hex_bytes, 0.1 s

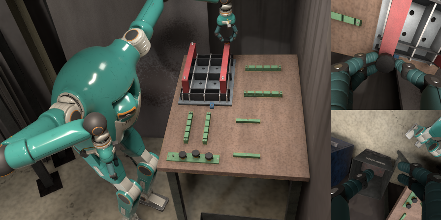R -327 1008 767, 0 100 0, -22 0 97, 39, tips 0 -29 146, 12 27 147, -12 27 147. L 158 1093 1599, 0 100 1, -100 0 -3, 26, tips 0 22 145, 12 -20 146, -12 -20 146. Base. Camera 1267, -10 69 71, 99 14 0

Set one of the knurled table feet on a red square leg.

800800800800800800AFE80080080080080080080080080080180980280B80A79AC218008188028007E98028007EB802800800800
